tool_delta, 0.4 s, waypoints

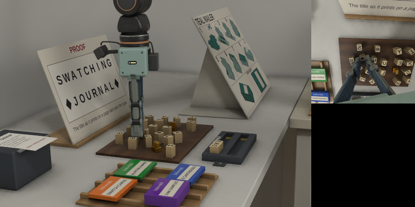R -49 330 1116, 0 100 -1, 8 1 100, 17. Camera 377, -1 24 97, 100 3 0

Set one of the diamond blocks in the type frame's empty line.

R487495469500499499494
